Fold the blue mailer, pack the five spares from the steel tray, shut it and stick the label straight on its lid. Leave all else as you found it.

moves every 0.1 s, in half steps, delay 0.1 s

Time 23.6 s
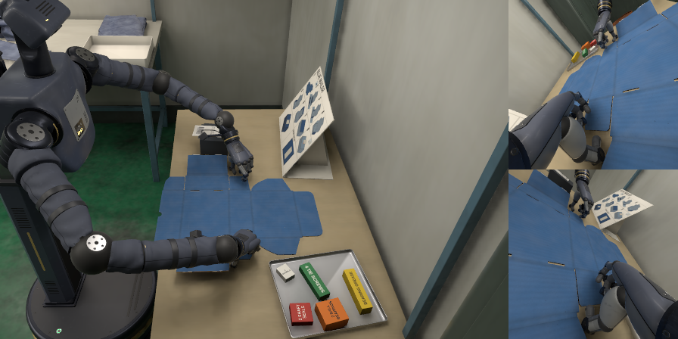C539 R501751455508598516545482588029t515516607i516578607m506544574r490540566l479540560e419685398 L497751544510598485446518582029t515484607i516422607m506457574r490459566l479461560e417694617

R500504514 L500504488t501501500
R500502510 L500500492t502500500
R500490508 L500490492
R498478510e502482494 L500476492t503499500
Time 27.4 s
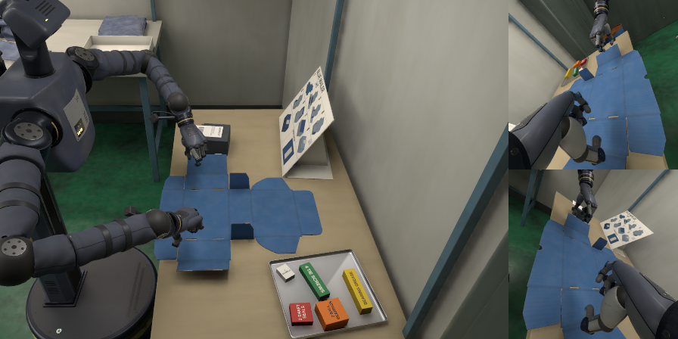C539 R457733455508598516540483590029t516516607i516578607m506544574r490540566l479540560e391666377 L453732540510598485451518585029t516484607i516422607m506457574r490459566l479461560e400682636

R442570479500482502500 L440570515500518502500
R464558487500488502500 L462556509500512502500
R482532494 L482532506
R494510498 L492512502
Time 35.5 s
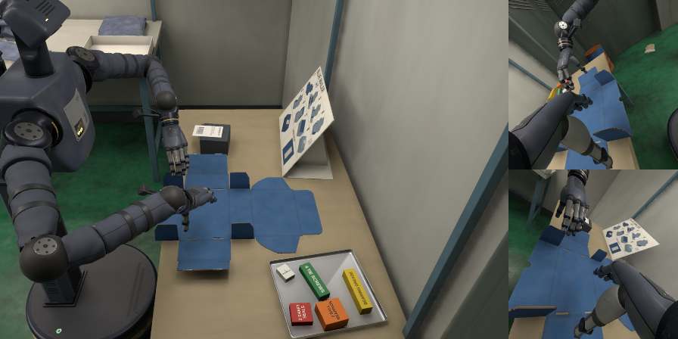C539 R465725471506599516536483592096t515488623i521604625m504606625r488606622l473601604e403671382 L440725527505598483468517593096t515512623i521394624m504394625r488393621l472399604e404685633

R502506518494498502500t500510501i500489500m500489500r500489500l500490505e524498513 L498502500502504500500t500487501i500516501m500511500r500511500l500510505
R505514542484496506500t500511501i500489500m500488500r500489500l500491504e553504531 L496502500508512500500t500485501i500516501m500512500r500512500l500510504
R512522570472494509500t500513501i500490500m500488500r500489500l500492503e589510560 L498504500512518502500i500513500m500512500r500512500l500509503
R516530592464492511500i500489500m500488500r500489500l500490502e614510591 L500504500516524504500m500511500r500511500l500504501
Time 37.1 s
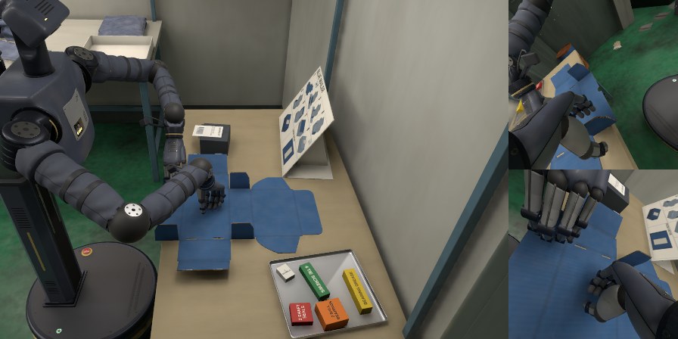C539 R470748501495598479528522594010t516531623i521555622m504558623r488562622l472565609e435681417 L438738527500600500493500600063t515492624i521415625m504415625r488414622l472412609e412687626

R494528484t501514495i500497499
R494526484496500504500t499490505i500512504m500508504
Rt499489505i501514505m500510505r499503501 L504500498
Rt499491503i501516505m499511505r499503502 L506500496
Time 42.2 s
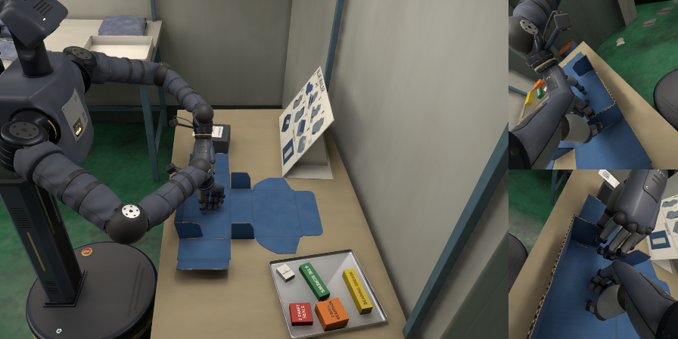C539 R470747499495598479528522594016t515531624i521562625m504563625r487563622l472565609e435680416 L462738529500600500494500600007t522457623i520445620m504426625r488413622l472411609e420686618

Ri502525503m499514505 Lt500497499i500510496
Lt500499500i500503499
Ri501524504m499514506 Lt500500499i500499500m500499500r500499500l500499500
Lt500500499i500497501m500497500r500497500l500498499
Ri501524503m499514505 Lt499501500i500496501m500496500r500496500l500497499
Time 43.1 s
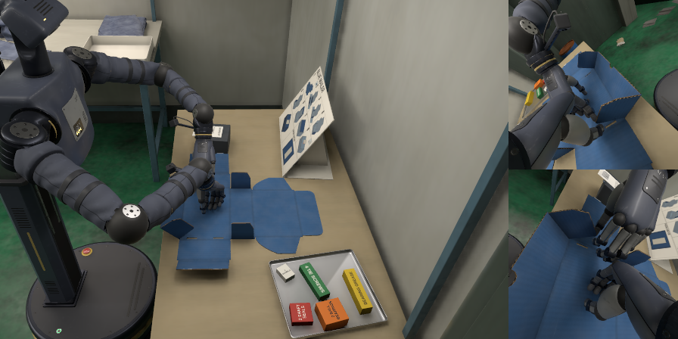C539 R470747500495598479528522594015t515531624i521561625m504562626r487563622l472565609e435680416 L462738529500600500494500600023t521466624i519437622m504419625r488406622l472405607e420686618

Lt496507500m500504500r500504500l500503502
Rm500515505 Li501498501m500506500r500506500l500505502
Ri501527503 L510502502i501499500m500506500r500506500l501505502
L520500502r500506500l501505502
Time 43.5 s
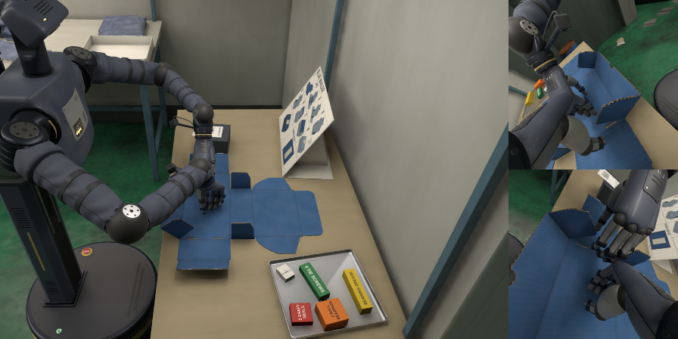C539 R470747500495598479528522594015t515531624i521561625m504562626r487563622l472565609e435680416 L462738529500600500494500600044t516482625i521425625m504420626r488407622l472406607e420686618

Rm499515504 L546496503r500507500l500506501
L574492506r500507500l500506501
Ri501527502 L588494506r500507500l500506500e533488465
L590498506r500506500l499503500
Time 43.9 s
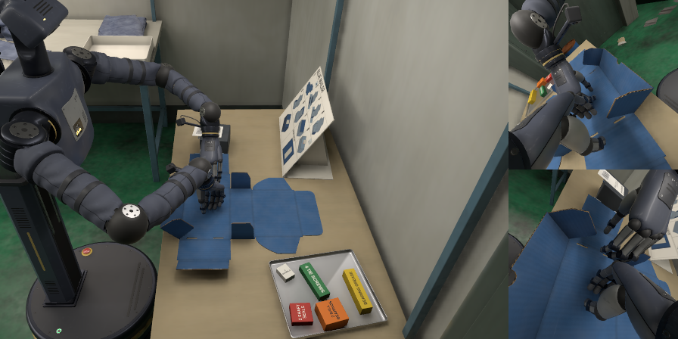C539 R470747500495598479528522594015t515531624i521561625m504562626r487563622l472565609e435680416 L471736529500600500494500600043t515483625i521425625m504424625r488415622l473414609e423686615

Ri501528502 L590500506r500506500l500505500
L584502506
Ri501527503 L574504506l500503500
L560506505
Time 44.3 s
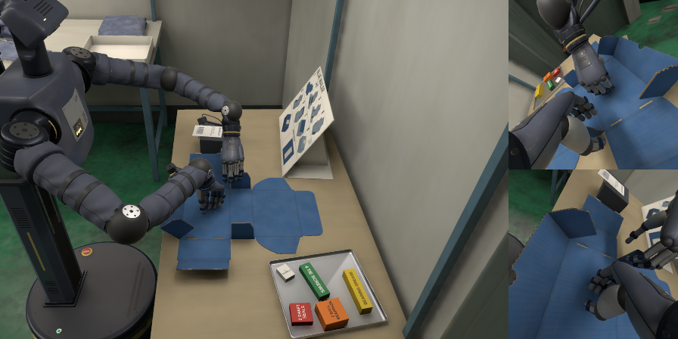C539 R470747499495598479528522594016t515531624i521562624m504563625r487563622l472565609e435680416 L488735530500600500494500600043t515482625i521425625m504424625r488423622l472420610e430684605

Ri501526503 L536504503
L516502502
L506504502
Ri501525503
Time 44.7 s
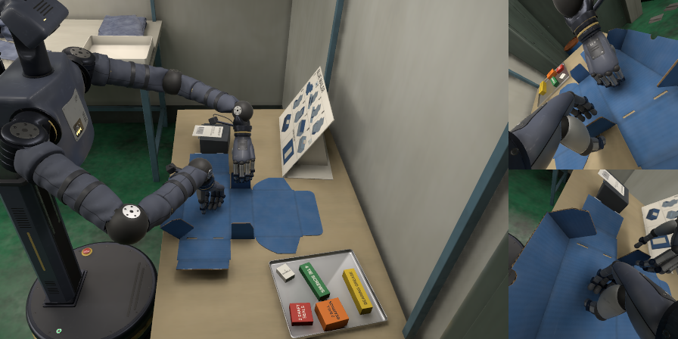C539 R470747499495598479528522594016t515531624i521562624m504563625r487563622l472565609e435680416 L496735531500600500494500600043t515482625i521425625m504424625r488423622l472421610e433684599

Rm500513505
hold
Ri501524504 L506506500
hold
L506506500
hold
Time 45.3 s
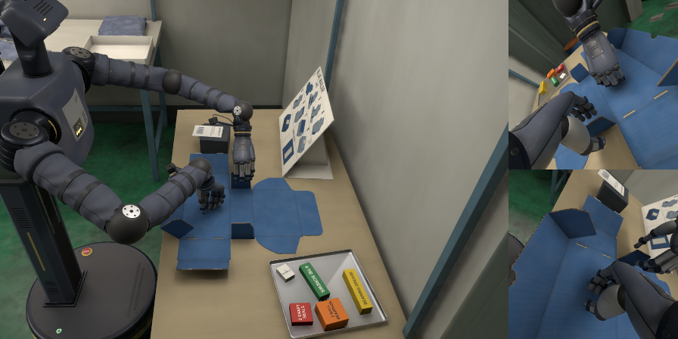C539 R470747500495598479528522594015t515531624i521561625m504563626r487563622l472565609e435680416 L496736531500600500494500600043t515482625i521425625m504424625r488423622l472421610e433684599

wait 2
Rm499512504 Lt506484500i500507501m500502500r500489500l502499501
Ri501526502 Lt506479499i501515497
Lt505479498i501515497r500492500l502498500
Lt503484497i500514496l500495500
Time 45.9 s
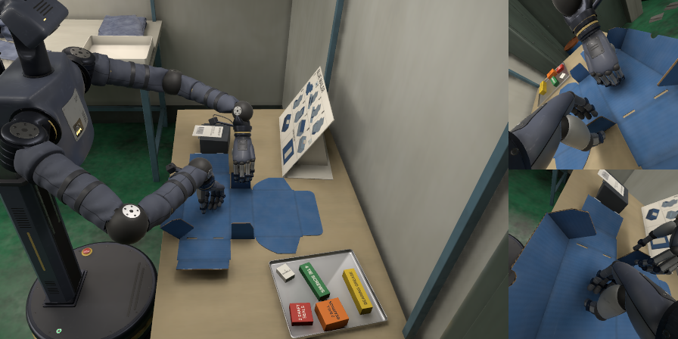C539 R470747500495598479528522594015t515531624i521561625m504563626r487563622l472565609e435680416 L496736531500600500494500600026t520470625i522432625m504426625r488415622l473420610e433684599

Li499514495
Ri501527503 Li499513494l499494499
Rm499512504 Lt501492497i498513493l499496499
Lt501487495i498513493
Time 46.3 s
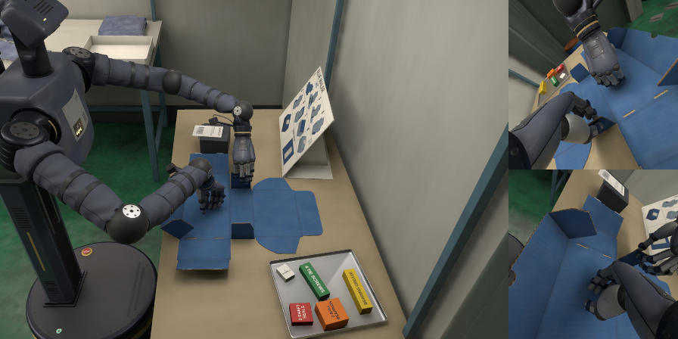C539 R470747500495598479528522594015t515531624i521561625m504562625r487563622l472565609e435681416 L496736531500600500494500600008t522459624i522445621m504426625r488413622l473414610e433684599

Ri501528503 Lt501484493
Lt501482492
Lt502480491
Lt502478490
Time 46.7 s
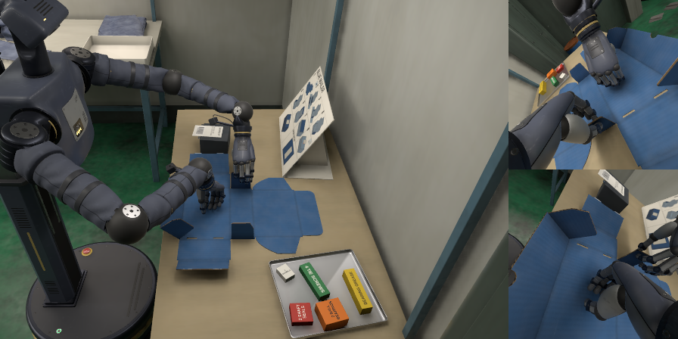C539 R470747500495598479528522594015t515531624i521561625m504563625r487563622l472565609e435681416 L496736531500600500494500600007t521458623i521446621m504426625r488413622l472411609e433684599

hold
hold
Ri502528503
Rm500511504 L506502500
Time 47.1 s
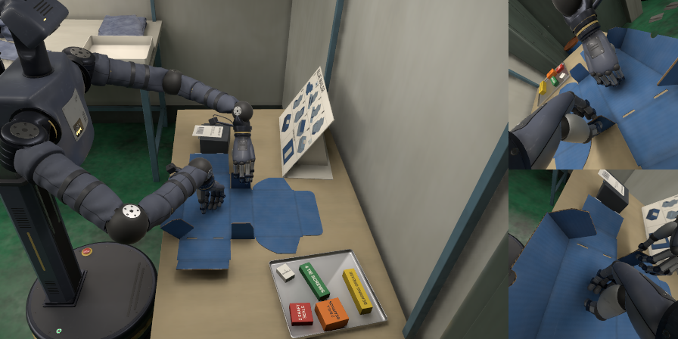C539 R470747500495598479528522594015t515531624i521561625m504563625r487563622l472565609e435681416 L496736531500600500494500600006t521456623i521444621m504426625r488413622l472411609e433684599

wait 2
Ri502529503 L488496498500500494500
L468492497500500488500
Rm499511505 L456494497500500486500e473496553
L454500497500500488500
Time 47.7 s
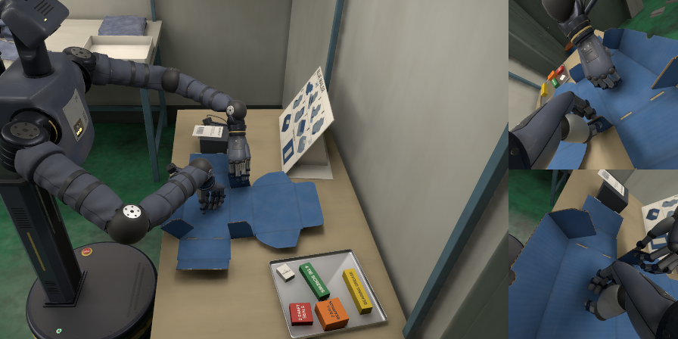C539 R470747500495598479527522594015t515531624i521561625m504563625r487563622l472565609e435680416 L492735531507600501493500600006t520456623i521444621m504426625r488413622l472411609e431684603

Ri501529503 L454506495500500488500
L452512495500500488500
L452520495500500488500
L456526495500502488500
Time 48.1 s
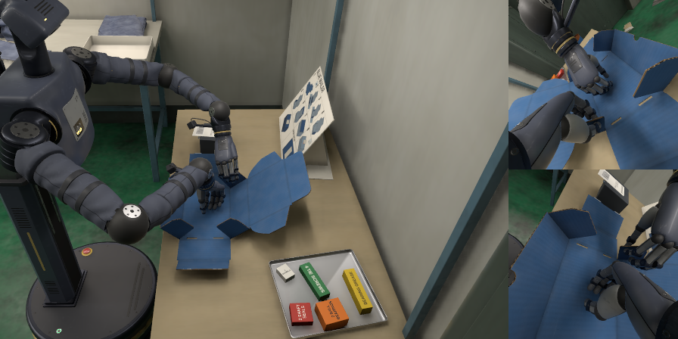C539 R470747500495598479527522594015t515531624i521561625m504562625r487563622l472565609e435680416 L483736530518598502493500600006t519456623i521443621m504426625r488413622l472411609e425684612

L460534497500502488500
L464540497500502488500
Ri501530503 L468544497502500490500
L476542497502500494500
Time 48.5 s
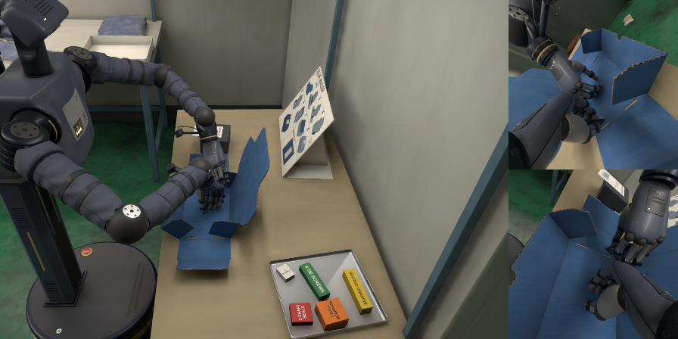C539 R470747500495598479527522594015t515531624i521561625m504563625r487563622l472565609e435680416 L476741530529596502493500600006t518455623i521443621m504426625r488413622l472411609e420687618

L484532498500502498500
hold
hold
Ri502531502m499510504
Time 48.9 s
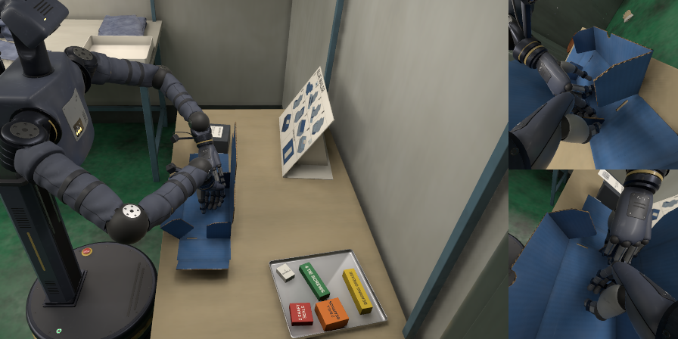C539 R470747500495598479527522594015t515531624i521561625m504563626r487563622l472565609e435680416 L474745529532595502493501600006t518455623i521443621m504426625r488413622l472411609e417690619

R496534492t500496500i501536500m499515503r500504500l500504500
R496512492t500487500i501546497m499521502r500512500l500512500
R496486490498500502500t500487500m499524502r500513500l500513500e500484490
R497460476508492500500m500524500
R495438452516482498500i500514497m501504499
